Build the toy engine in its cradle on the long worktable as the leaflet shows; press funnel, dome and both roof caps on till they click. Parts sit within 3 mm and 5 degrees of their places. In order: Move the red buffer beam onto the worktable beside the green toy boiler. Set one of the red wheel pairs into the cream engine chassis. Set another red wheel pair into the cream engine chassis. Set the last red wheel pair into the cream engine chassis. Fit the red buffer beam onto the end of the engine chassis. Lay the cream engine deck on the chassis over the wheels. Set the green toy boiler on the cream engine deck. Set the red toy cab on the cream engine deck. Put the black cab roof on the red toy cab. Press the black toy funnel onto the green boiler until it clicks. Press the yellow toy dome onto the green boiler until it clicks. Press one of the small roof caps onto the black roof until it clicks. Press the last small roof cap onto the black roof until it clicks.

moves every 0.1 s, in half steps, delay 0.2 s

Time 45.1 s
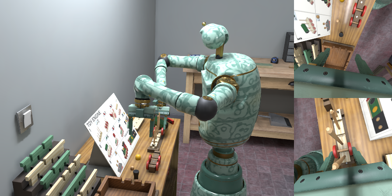C521 R518696649492587451402501519055e530617741 L496654549496598480598500480080e558610521

R500508500
hold
hold
R503502500501500498513 L506504509506500499500
R503498500 L514516521512500497500
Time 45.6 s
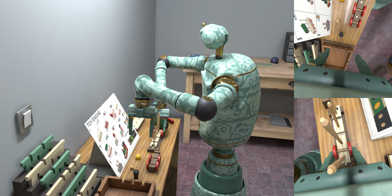C521 R518699649491586450402501519055e529618741 L496654549496598480598500480080e558610521

R502476501 L524540535521500496500
R500446500 L531562548526500495500
R500418500 L533576555526500495500
R502400501500500500526 L532580554526500495500
R494394508502502501500 L533582552526500495500
